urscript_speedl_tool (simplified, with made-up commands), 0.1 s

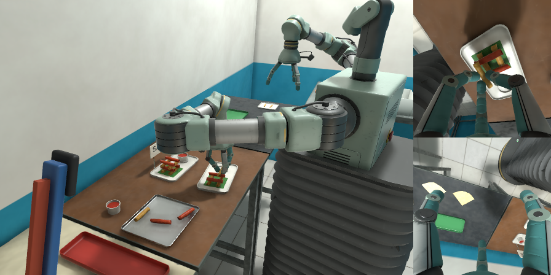R 359 357 1343, 0 100 0, -63 0 -78, 142, tips 0 -82 147, 71 41 147, -71 41 147. L 59 565 943, 9 99 -4, -95 10 29, 11, tips 0 16 147, 10 -7 145, -10 -8 145. Base. Camera 628, 0 42 91, 100 -1 0

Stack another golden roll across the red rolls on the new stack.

right: speedl(in_tool([0.000, 0.000, 0.000, 0.00, 0.00, 0.00]), a=5)
right: rq_move(0)
right: set_thumb([0.000, 0.000, 0.000])
right: set_index([0.000, 0.000, 0.000])
right: set_middle([0.000, 0.000, 0.000])
left: speedl(in_tool([0.006, 0.007, 0.043, -0.03, -0.04, 0.01]), a=5)
left: rq_move(255)
left: set_thumb([0.000, 0.000, 0.000])
left: set_index([0.000, 0.000, 0.000])
left: set_middle([0.000, 0.000, 0.000])
set_base([0.000, 0.000, 0.00])
